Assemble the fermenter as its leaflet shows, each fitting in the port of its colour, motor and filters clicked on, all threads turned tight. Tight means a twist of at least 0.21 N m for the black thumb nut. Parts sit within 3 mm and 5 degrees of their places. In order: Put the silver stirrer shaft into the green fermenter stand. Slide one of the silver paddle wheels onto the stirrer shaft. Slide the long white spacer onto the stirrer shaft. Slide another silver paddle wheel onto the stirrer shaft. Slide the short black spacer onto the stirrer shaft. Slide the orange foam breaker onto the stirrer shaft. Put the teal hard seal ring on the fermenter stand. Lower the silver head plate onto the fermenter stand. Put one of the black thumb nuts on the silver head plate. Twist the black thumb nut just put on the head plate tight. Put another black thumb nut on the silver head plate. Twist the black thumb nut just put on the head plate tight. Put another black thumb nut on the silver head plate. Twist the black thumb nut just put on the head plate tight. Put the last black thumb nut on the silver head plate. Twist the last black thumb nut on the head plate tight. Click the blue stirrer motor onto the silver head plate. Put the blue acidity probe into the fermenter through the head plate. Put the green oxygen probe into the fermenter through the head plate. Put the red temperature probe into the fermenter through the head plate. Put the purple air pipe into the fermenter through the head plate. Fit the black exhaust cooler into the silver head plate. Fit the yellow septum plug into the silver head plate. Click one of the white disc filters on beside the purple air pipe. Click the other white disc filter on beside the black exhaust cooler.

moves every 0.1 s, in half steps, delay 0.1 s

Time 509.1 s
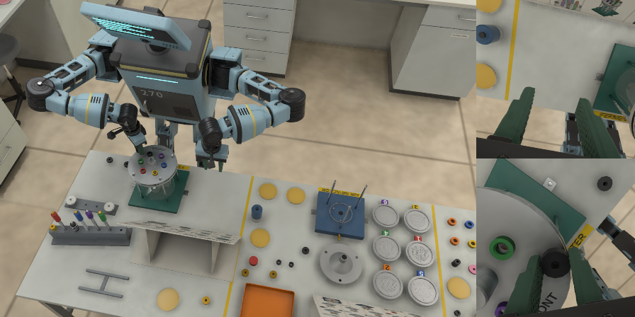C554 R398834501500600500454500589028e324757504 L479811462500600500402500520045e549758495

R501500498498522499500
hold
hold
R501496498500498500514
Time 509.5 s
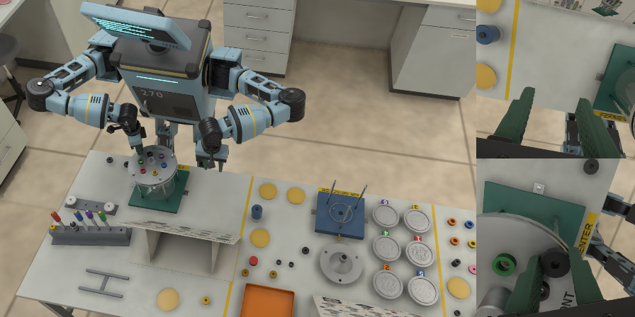C554 R398834501500600500470500595028e324757504 L479811462500600500402500520045e549758495

R501492498500492500500
R500494500498454499500
R500498500498412499500e497498501
R499500502500394500500
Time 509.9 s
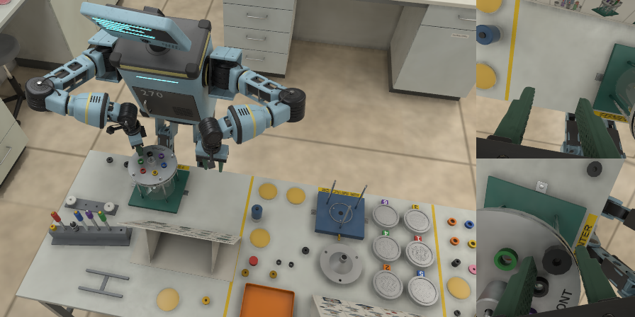C554 R398833501500600499448501586042e324757505 L479811462500600500402500520045e549758495

R500500500500392500500
R500500500500390500500e500502500
R498500499499392502500
R500500500499392502500
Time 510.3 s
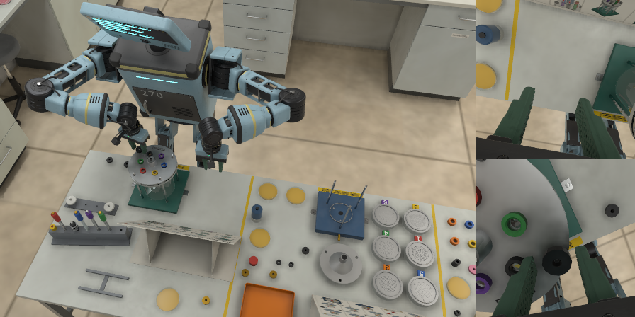C554 R398833501500600500405500531042e324758505 L479811462500600500402500520045e549758495

R500502500500392500500e500504500
R500500500500390500500
R500500500500390500500
R500502500500392500500e501504498
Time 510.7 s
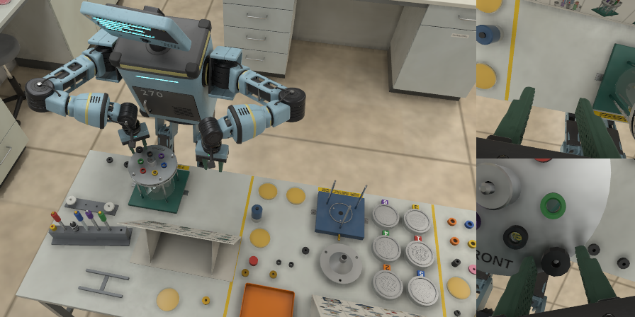C554 R398833501499600500419499442042e324759504 L479811462500600500402500520045e549757495

R498500499498392499500
R500498500498390499500
R500498500499392502500e503500499
R500500500499390502500
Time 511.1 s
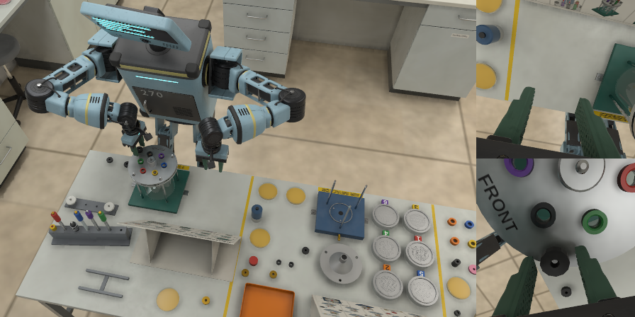C554 R398833501500600499476499403042e323760504 L479811462500600500402500520045e549758495

R500502500500392500500
R500502500500390500500e500500500
R500500500500390500500
R500498500498390499500
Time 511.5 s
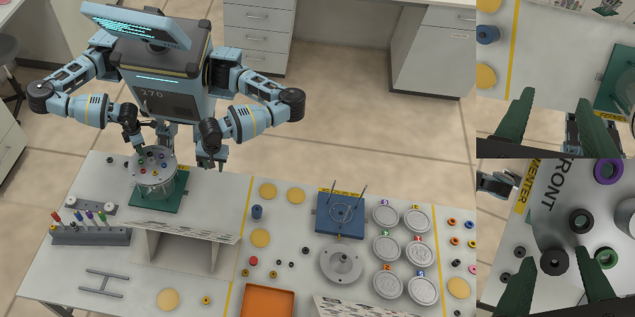C554 R398833500499600499564500423042e324760504 L479811462500600500402500520045e549757495

R500500500498392499500e497500501
R500500500499392502500
R500500500499390502500
R500500500500392500500
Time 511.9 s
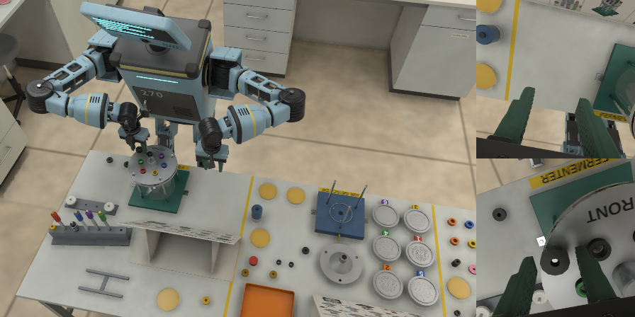C554 R398833501499600499600501495042e323760504 L479811462500600500402500520045e549758495

R500500500500392500500e497500501
R500500500498392499500
R500500500498392499500
R500502500500392500500e500500500
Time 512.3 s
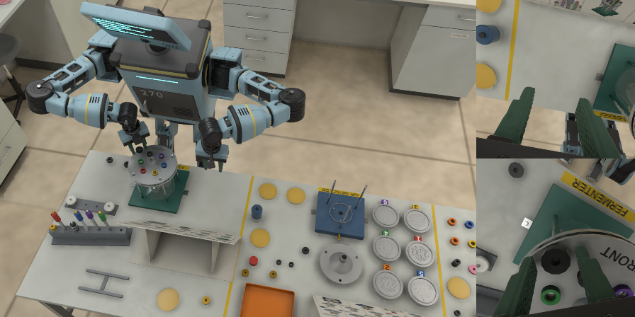C554 R398833501500600498572501569042e323761505 L479811462500600500402500520045e549758495

R500502500500398500500
R500504500500436500500
R500506500
hold
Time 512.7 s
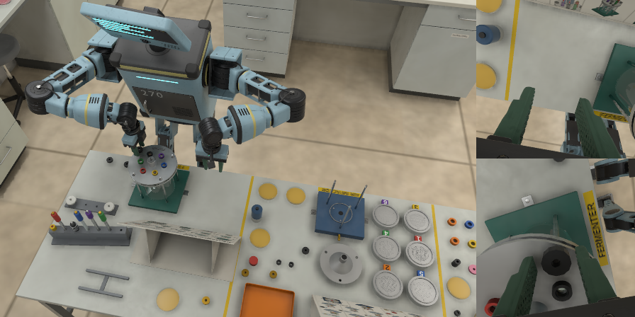C554 R398834501500600499523501597042e323761504 L479811462500600500402500520045e549758495

R500502500500500500500
hold
R500500500500500500477
hold
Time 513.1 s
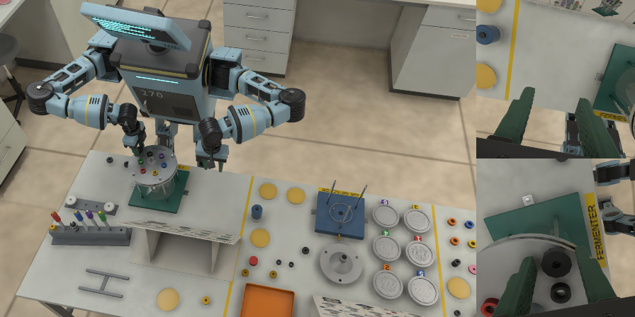C554 R398834501500600499521501598034e323762504 L479811462500600500402500520045e549758495

hold
hold
R501500498500526500500
R501500498500568500500
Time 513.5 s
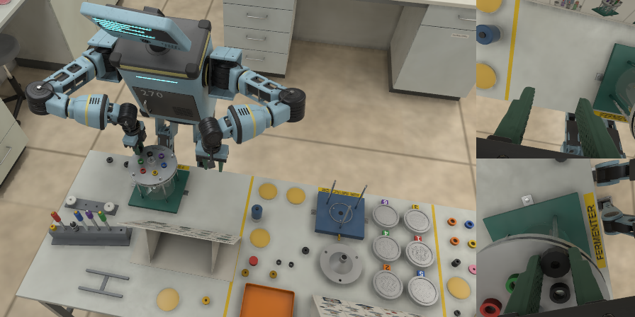C554 R398834501500600499528501596028e323762504 L479811462500600500402500520045e549758495

R501500498500598500500e502494501
R501500498500610500500
R501500498500610500500
R501500498500608500500e501498498
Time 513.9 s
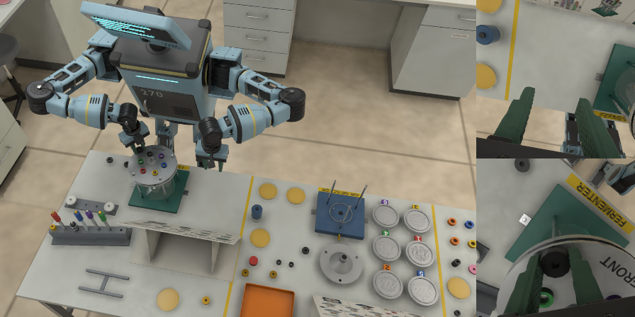C554 R398834501500600498587501548028e323762504 L479811462500600500402500520045e549757495

R500500500501608498500
R500500500501610498500
R500500500501610498500e503498499
R501500498501610498500
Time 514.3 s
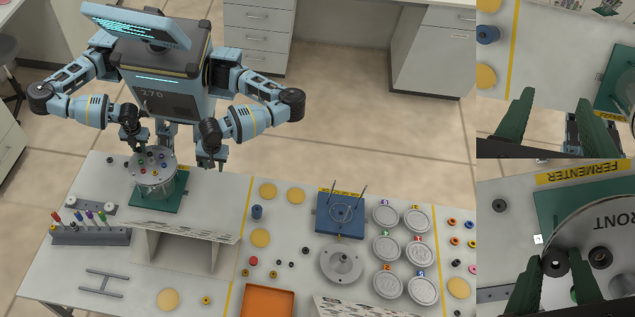C554 R398834501499600498595500469028e324761504 L479811462500600500402500520045e549758495

R501500498501610498500
R501500498501610498500e499498502
R501500498501608498500
R503500499501608498500
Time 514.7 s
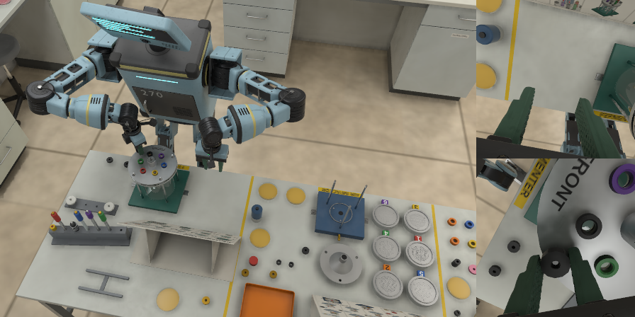C554 R398834501499600499542500409028e324761504 L479810462500600500402500520045e549758495

R503500499501610498500e500500500
R503500499501610498500
R501500498500610500500
R501500498500610500500e497498501
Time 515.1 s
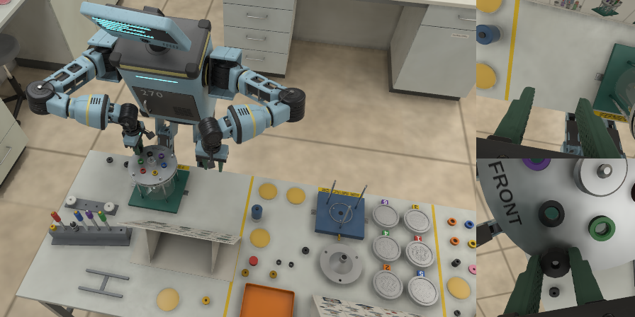C554 R398834501498600500462499408028e324761504 L479811462500600500402500520045e549758495

R501500498501608498500
R501500498500608500500
R501500498500610500500e500498500
R501500498501610498500
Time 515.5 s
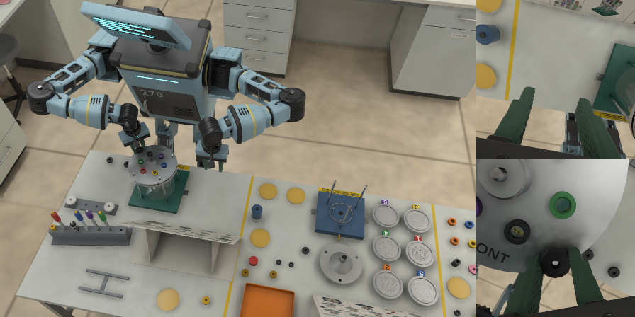C554 R398834501499600500406499465028e324761504 L479811462500600500402500520045e549758495

R501500498500608500500
R501500498500610500500e497496501
R501500498499610497500
R501500498500608500500
